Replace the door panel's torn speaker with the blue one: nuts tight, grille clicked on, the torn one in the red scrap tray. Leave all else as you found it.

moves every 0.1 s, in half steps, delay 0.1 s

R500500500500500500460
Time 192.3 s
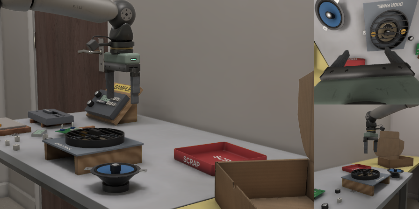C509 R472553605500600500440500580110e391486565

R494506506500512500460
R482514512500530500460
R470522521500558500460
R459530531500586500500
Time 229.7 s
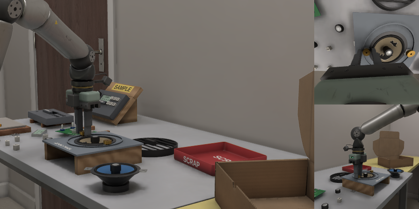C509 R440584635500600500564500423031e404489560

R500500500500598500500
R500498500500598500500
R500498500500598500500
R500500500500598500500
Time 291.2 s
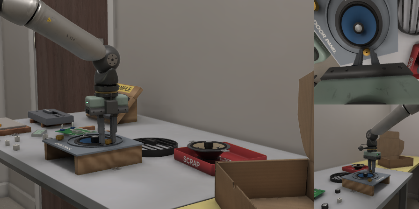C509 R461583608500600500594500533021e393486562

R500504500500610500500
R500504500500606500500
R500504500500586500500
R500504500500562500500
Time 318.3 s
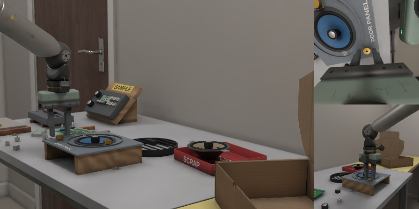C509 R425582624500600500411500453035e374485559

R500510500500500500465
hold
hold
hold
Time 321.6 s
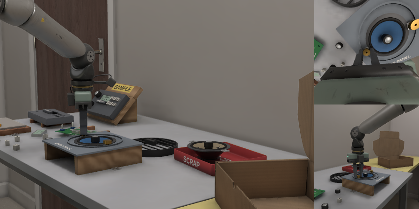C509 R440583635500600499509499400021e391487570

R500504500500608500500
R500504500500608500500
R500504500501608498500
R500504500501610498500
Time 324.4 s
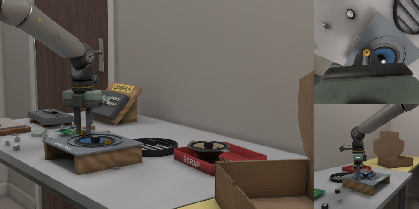C509 R440583635500600500597500476021e388487571

hold
hold
hold
R500500500500498500500
R500500500500478500500
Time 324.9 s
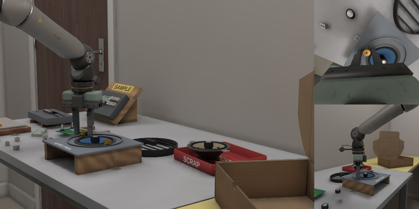C509 R440584635500600500597500476031e389487572

R500500500500454500500
R500500500500426500500
R500500500500404500500
R500500500500394500500
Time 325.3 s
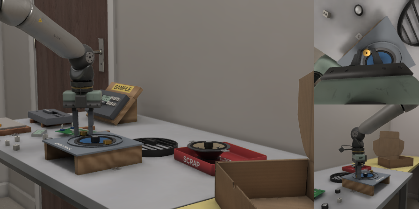C509 R440584635500600500600500509031e389487571

R500500500499392502500
R500500500499392502500
R500500500500392500500
R501500498500392500500
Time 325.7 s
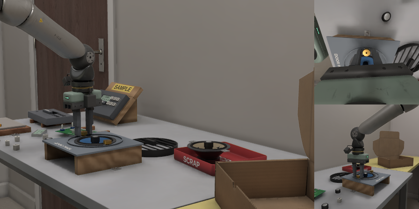C509 R440584635500600500562500578031e389487571

R500500500500392500500
R500500500500394500500
R500500500500392500500
R500500500500392500500
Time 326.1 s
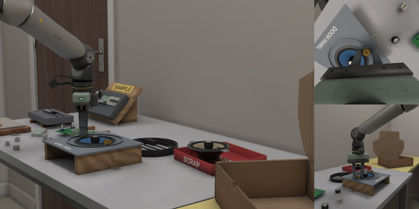C509 R440584635500600500486500599031e389487571

R500500500500392500500
R500500500500394500500
R500500500500394500500
R500500500500392500500
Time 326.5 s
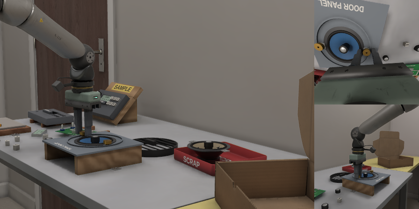C509 R440584635500600500418500558031e390487571

R500500500500392500500
R500500500500392500500
R500500500500392500500
R501500498500392500500
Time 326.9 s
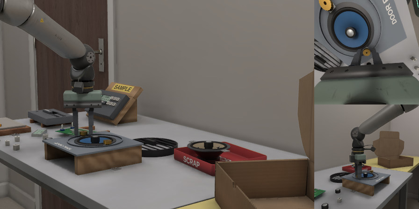C509 R440584635500600500402500480031e390487570

R500500500500392500500
R500500500500394500500
R500500500500394500500
R500500500500392500500
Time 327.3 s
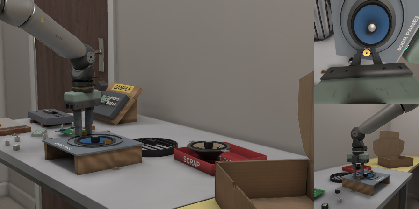C509 R440584635500600500448500415031e391487570

R500500500500396500500
R499500502500416500500
R500500500501440498500
R500500500501466498500
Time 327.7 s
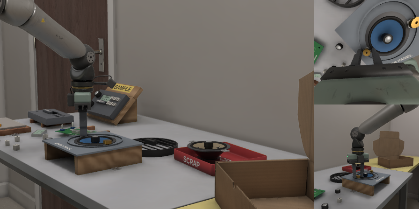C509 R440584635500600499519500402031e391487570

R500500500
hold
R500500500500502500469
hold
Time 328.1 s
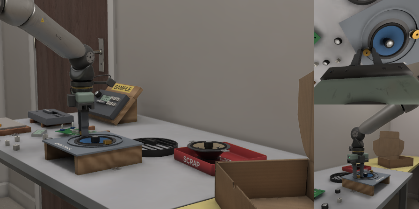C509 R440584635500600500534500406031e391487570

R500500500
hold
R500500500500504500500
R500500500500522500500
R500500500500546500500
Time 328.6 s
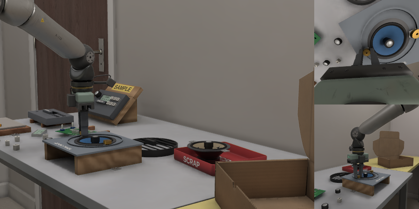C509 R440584635500600500532500405021e391487570

R500500500500574500500
R500500500500596500500
R500500500502606501500
R500500500502608501500
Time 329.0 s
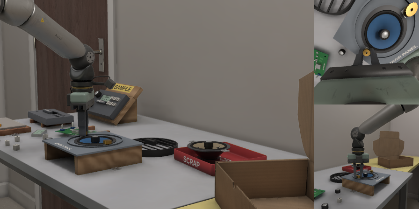C509 R440584635500600500480500402021e391487570

R500500500502608501500
R500500500500608500500
R500500500500608500500
R500500500500608500500
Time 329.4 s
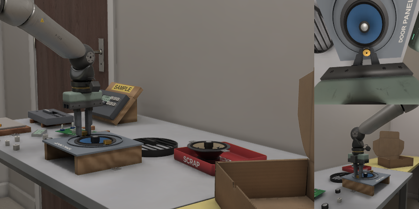C509 R440584635500600500415500447021e390487570

R500500500500608500500
R500500500500608500500
R500500500500606500500
R502500501500606500500
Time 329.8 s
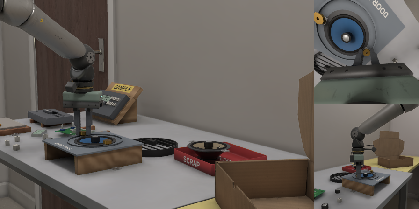C509 R440584635500600500403500526021e390487571

R502500501500608500500
R502500501501608498500
R502500501500608500500
R502500501500608500500
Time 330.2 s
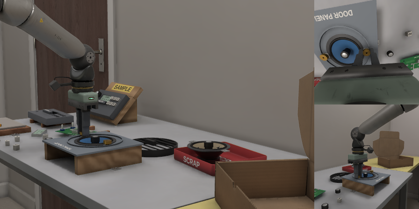C509 R440584635500600500452500588021e390487571

R502500501500608500500
R502500501500606500500
R502500501498606499500
R500500500498608499500
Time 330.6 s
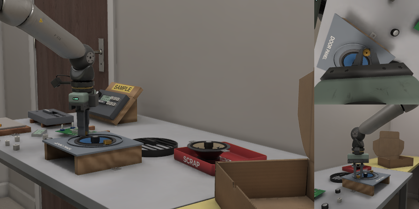C509 R440584635500600500531500595021e389487571

R500500500500608500500
R500500500500608500500
R500500500500608500500
R500500500500604500500
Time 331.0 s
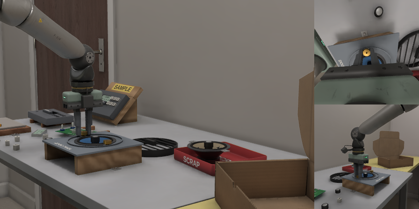C509 R440584635500600500591500543021e389487571

R500500500500586500500
R500500500500562500500
R500500500500532500500
hold
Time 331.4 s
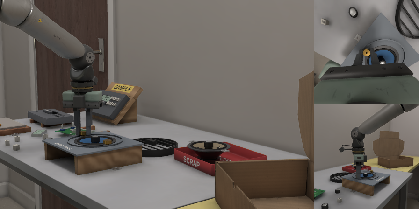C509 R440584635500600500598500480021e388487572

hold
R500498500500500500510
hold
R500500500
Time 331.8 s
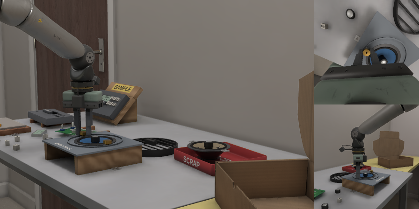C509 R440584635500600500597500475031e388487572

hold
R500500500500496500500
R500500500500478500500
R500500500500454500500
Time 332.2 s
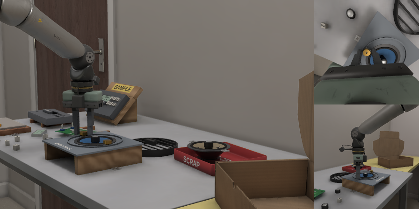C509 R440584635500600500598500479031e388487572

R500500500500424500500
R500500500500402500500
R500500500500394500500
R500500500500392500500
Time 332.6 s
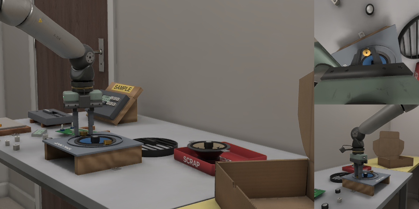C509 R440584635500600500592500538031e389487571

R500500500500390500500
R500500500500392500500
R500500500500392500500
R500500500498392499500
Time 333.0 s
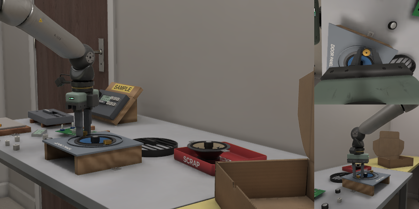C509 R440584635500600500535500594031e389487571

R500500500498390499500
R500500500500390500500
R501500498500392500500
R500500500500392500500
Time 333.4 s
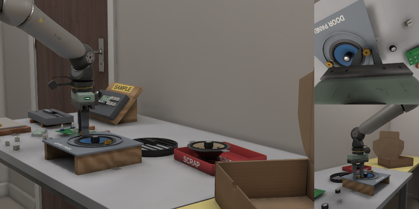C509 R440584635500600500454500589031e389487571

R500500500500392500500
R500500500500392500500
R500500500500392500500
R500500500500390500500
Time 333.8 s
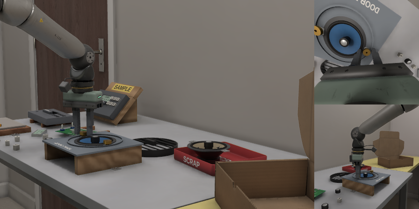C509 R440584635500600500404500528031e390487570

R500500500500390500500
R500500500498392499500
R500500500498392499500
R500500500500392500500
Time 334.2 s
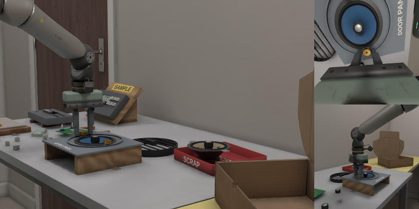C509 R440584635500600500415500448031e390487570

R500500500502392501500
R500500500500390500500
R500500500500390500500e509500494
R500500500500396500500
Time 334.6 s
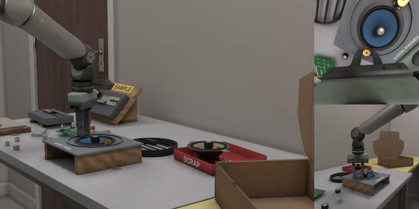C509 R440584635500600500481500402031e391487570

R501500498500416500500
R499500502500438500500
R500500500500466500500
hold
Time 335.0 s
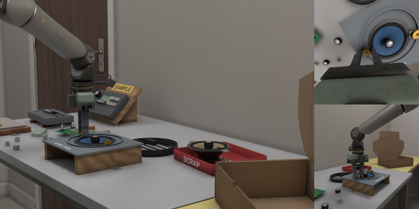C509 R440584635500600500536500407031e392487569

hold
R500500500500500500469
hold
hold
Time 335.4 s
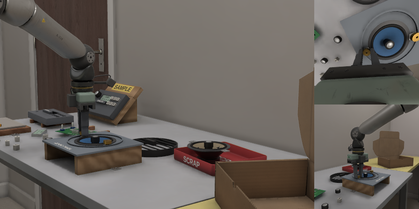C509 R440584635500600500539500408021e392487569

hold
R500500500500504500500
R500500500500524500500
R500500500500548500500
R500500500500574500500
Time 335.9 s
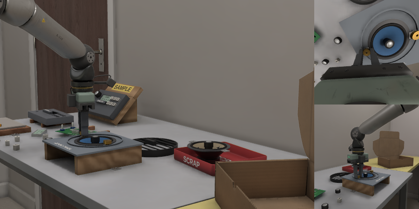C509 R440584635500600500531500405021e392487569

R500500500500596500500
R500500500500606500500
R500500500500608500500
R500500500500608500500
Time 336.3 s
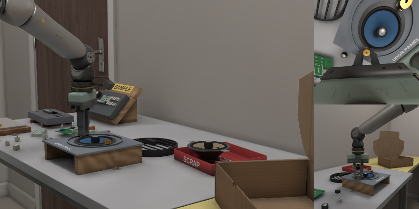C509 R440584635500600500466500406021e391487570

R500500500500606500500
R500500500500608500500
R500500500500608500500
R500500500500606500500
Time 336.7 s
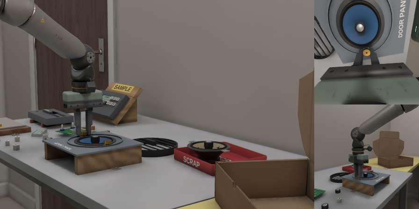C509 R440584635500600500408500461021e391487570

R500500500500608500500
R500500500500608500500
R500500500500608500500
R500500500500608500500
